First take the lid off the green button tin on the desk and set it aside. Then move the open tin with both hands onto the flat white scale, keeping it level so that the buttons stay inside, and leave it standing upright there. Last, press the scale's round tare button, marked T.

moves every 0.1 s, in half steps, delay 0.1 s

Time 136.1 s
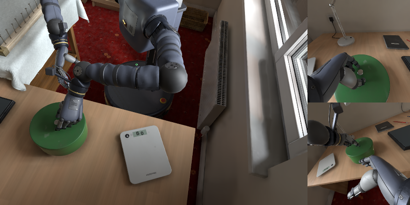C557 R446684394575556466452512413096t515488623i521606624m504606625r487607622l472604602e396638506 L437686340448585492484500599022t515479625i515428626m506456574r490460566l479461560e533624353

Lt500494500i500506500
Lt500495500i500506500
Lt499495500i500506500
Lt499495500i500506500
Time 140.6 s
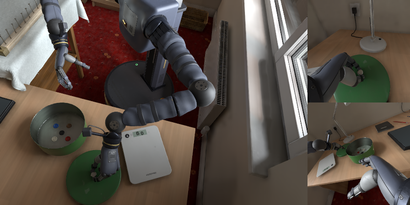C557 R446684394575556466452512413096t515488623i521606624m504606625r487607622l472604602e396638506 L475704297451585480462500593009t516471624i515439626m507455563r490458556l478458551e563641353

Lt500503500i500496500
Lt499505500i499493500m500500501r500500501l500500501
Lt499514500i499485500m500502504r500500503l501502503
Lt499515500i499484500m500501507r500501503l500501503
Lt499513500i500486500r500502507l501502505
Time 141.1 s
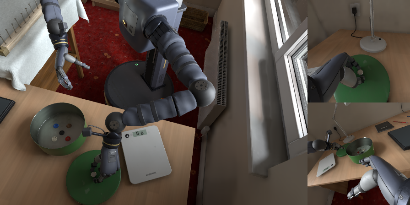C557 R446684394575556466452512413096t515488623i521606624m504606625r487607622l472604602e396638506 L475704297451585480463500593022t516479624i515429625m507456566r490458558l478459553e563641353

Lt499508500m499500506l500500503
Lt499502500i500494500m499500505r500501505l501501505
Lt500493500i500503500
Lt500485499i501513499m500500499r500500499l501500500
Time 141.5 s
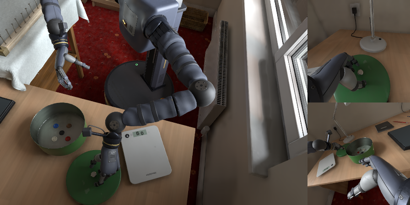C557 R446684394575556466452512413096t515488623i521606624m504606625r487607622l472604602e396638506 L475704297451585480462500593034t515487624i515419625m506456573r490460564l478460558e563641353

Lt501478496i502520497m501500497r500500497l501500497
L500496500t500481496i501517497
L500478500t499509501i499493501m500500502r500500502l500500502
R500498500 L499454502501502502500t499516503i498488503r500500502l500500502
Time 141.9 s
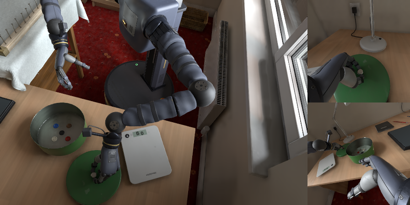C557 R446684394575556466452512413096t515488623i521606624m504606625r487607622l472604602e396638506 L475704297451585480462500593008t516468622i517436623m507456571r490460563l479461557e563641353

L497434503509512506500t499515502i498489502r500500502
L492424506516520510500t500504500i500497500m500500501r500500501l500500501
R499500498 L486428513519524513500t500499500
L480440520519526515500i500501500
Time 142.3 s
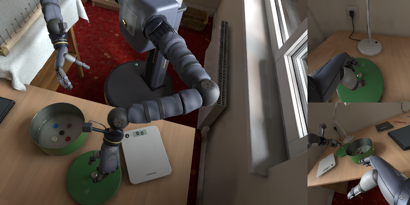C557 R446684394575556466452512413096t515488623i521606624m504606625r487607622l472604602e396638506 L474691298446583489470493595029t515483624i515424626m506456574r490460565l479461559e568642355

L478456521521526516500
L478466521521526516500
L475470524521526516500
L469470531521526514500
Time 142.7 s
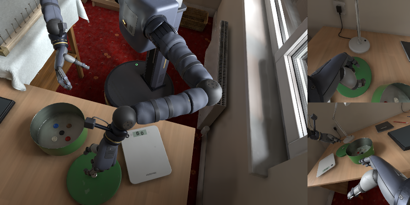C557 R446684393575556466452512413096t515488623i521606624m504606625r487607622l472604602e396638506 L468680304436576515492474596027t515482624i515424626m506456574r490460566l478461559e570643356

L464468534521528514500
L464468536521528516500
L464468536521526516500
R500498500 L466468535521526516500
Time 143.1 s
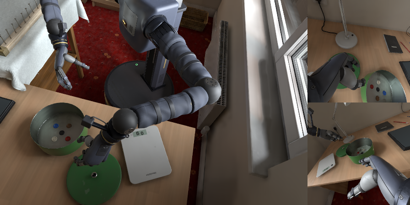C557 R446684394575556466452512413096t515488623i521606624m504606625r487607622l472604602e396638506 L461673312434564539515460590026t515482624i515424626m506456574r490460566l478461559e567639355

L466472535521526514500
L469476531523526514500
L473486526523526516500
L478496521521526516500
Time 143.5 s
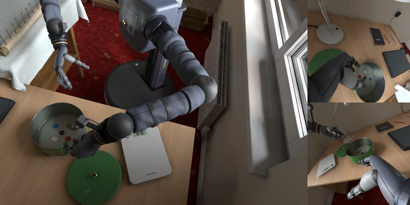C557 R446683394575556466452512413096t515488623i521606624m504606625r487607622l472604602e396638506 L455667319437552558533450580026t515482624i515424626m506456574r490460566l478461559e562636354

R501500498 L479512524521526516500
L479524524519524513500
R500500500 L488528515514518510500
L494522507509510506500
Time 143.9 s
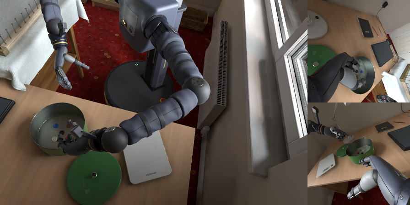C557 R446684393575556466452512413096t515488623i521606624m504606625r487607622l472604602e396638506 L450669325446534577554444562026t515482624i515424626m506456574r490460566l478461559e554638351

L499512504505504505500
L499502502501502502500
hold
hold
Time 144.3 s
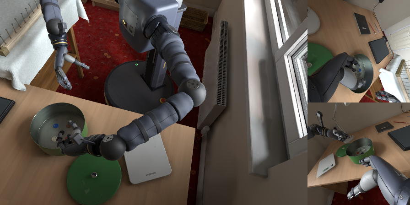C557 R446683393575556466452512413096t515488623i521606624m504606625r487607622l472604602e396638506 L450672326448530580558443559026t515482624i515424626m506456574r490460566l478461559e553639351

Lt501499500i500499500
Lt521489500i501489500m500502508r500500502
Lt545468490i503463493m498485537r499497523l501502508
Lt550449473i508448483m497437550r496465551l495488534
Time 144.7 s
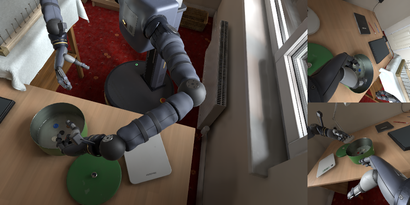C557 R446683393575556466452512413096t515488623i521606624m504606625r487607622l472604602e396638506 L450671326448530580558443559024t529476625i515416626m506458581r490461568l479461560e553639351

Lt528438459i508453477m498395518r493412539l485449542
Lt498446459i508475483m500414490r494405507l479424519
Lt485467475i505489490m501459480l484436492
Lt488486491i503492492m501490491r500481487l496470485
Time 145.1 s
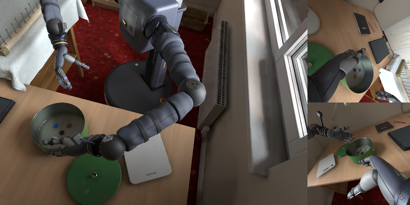C557 R446684393575556466452512413096t515488623i521606624m504606625r487607622l472604602e396638506 L450671326448530580558443559029t563402577i526362602m504353608r483364606l459390597e553639351

Lt494495497m501494493r500492492l502491493
Rt501501500i500501500 Lt496498500i500497497m500495495r499494494l502494494
Rt524515503i501509496m500505499r500501500 Ll500495495
Rt552545494i502520490m500517497r499510496l499503498 Lr500499498
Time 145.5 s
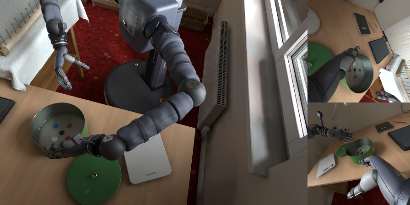C557 R446683393575556466452512413096t522492624i521607624m504608625r487607622l472604602e396638506 L450671326448530580558443559030t556397575i527356597m504346602r482355598l460378586e553639351

Rt556573475i505535476m500530490r498521491l496505496 Lt499499500r500499499l500499499
Rt526586457i505531475m500536481r496525487l491512490 Lr500500499
Rt491570459i503516485m501526482r496524483l490517484 Lt501500499
Ri501505494l492515485 Lt499499500
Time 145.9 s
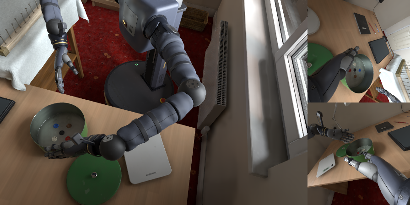C557 R446683393575556466452512413053t578575592i526642600m504644611r484632610l466611598e396638506 L450671326448530580558443559030t556396575i527356597m504346602r482355598l460377585e553639351

Rt484516491i500502497m500506494r499509490l496508491 Lt499500500
Rt492506496i500501499 Lt499500500
R500502500t495504498l499502497 L499506502t501500500
R501512496t497502499i500499501r500501499 L500520506t500499500
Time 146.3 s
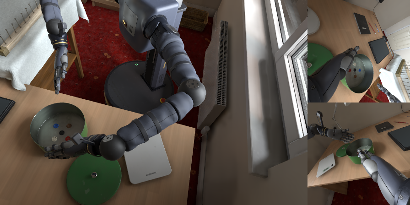C557 R446683393575556466452512413032t558602575i527644596m504653602r483644598l461620589e396638506 L450671326448530580558443559030t556396574i527356597m504346602r482355597l460377585e553639351

R501524490t498501500i500501499 L499536510
R503538482i500501499 L497552512t498499500
R504546478i500499500 L496558515t495498500
R504546478i500500499 L495544519t494498500
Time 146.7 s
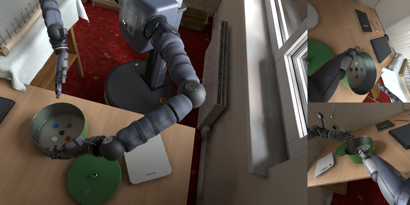C557 R446691390575556466452512413030t556604575i527644597m504654602r482645597l461620588e397642502 L449682329448530580558443559029t555396574i527356597m504346602r482355597l460377585e554641351

R503536482i500499500 L496526522t499500500
R502524484 L495510526t503501500
R503514482 L495504526
R505508483 L495500526
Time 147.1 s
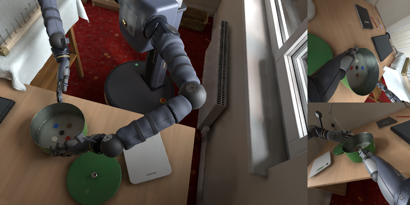C557 R447697387575556466452512413030t555604575i526643596m504654602r482645597l461621588e398646498 L448685333448530580558444559029t555396574i527356597m504346602r482354596l460377585e555642351

R502504484e506496485 L496500524m500500499r500501502
R503502488e505494487 L497500520t501501500i500501501m500502502r500504505
Rm502500500e504500491 L496500515r501506508
Ri502503498 Lt500500501i500504505m500503504e492496498
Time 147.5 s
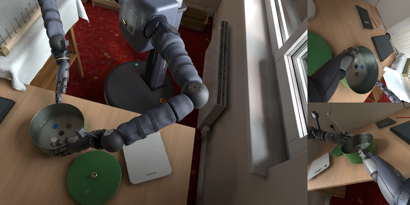C557 R446697384575556464450511414029t555604575i525641599m503654602r482645597l461621588e399644495 L448685335446532578556445562034t556396574i527353592m504343597r482350591l460377585e557643351

Rm502500501e499518498 Lm500504505r501508510
Li500505506m500505506r500506508
Ri503502498m502499501 Li501506507r501508510
Ri504502498m502497503 Lm500505507r501509511
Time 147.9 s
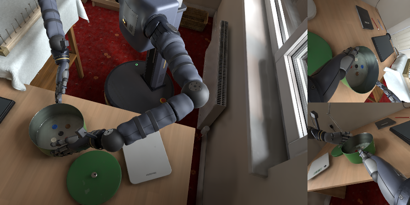C557 R446697384574556463450511414030t555604575i525643598m504654602r482645597l461621588e399644495 L448685335446532577556445562033t556396575i527353593m504343597r482350591l460377585e557641351

Rm502495505 Li500506507m500506507r501510512
R513496497i504502497m502500499 L495494517i500507508m500507509r501511512
R513484497m502502497 L495482517m500507508r501512513
R515466498m502503496 L495464519i500507508
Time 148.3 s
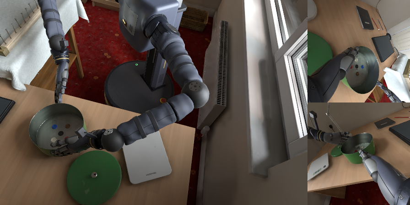C557 R445696384574556463449512415027t555604575i524641600m503651606r482645597l461621588e399643495 L448685334445532577555444562032t556396575i526355595m504344600r481352594l460377585e557641351

R517444498i506504495m503503495 L495444519i501507508r502511512
R521434497i507504494m504503495 L501432519m501507507r502512513
R531432494m505502494 L512430516i501507508m501508508r502513513
R542442490i508503495m505502495 L527440513506506502500r503513513
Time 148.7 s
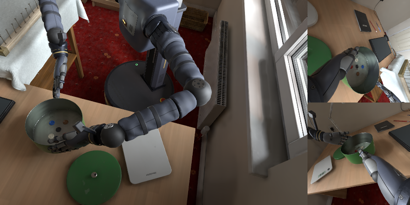C557 R447685384574556463448513416030t555604575i523643598m502654602r482645597l460621588e399637497 L449673334445533577555445563030t556396575i526356597m504346601r481354596l460377585e559638352

R557462488496484501500i509503494m505500497 L548460513506502502500r503513513
R568484487494478500500m505499498 L569480512506498502500m501507507
R577496483494476500500i510502494m506500499 L582492511506496502500i501506505
R584500481496476501500i510501495 L587496508507496504500i502505505m501507507
